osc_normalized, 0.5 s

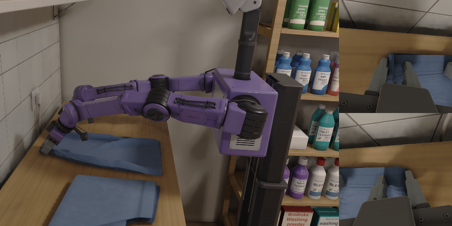R 781 -104 893, 53 24 -81, 23 -96 -13, 37. L 773 35 894, 56 -17 -81, -11 -98 13, 30. Base. Camera 362 1209 1492, -4 -94 -34, -100 2 8

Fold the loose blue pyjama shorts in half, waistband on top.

[-0.007, 0.029, 0.005, 0.070, 0.016, 0.001, 0.43, -0.004, -0.023, 0.002, -0.057, 0.014, 0.007, 0.59, 0.000, 0.000, 0.000]
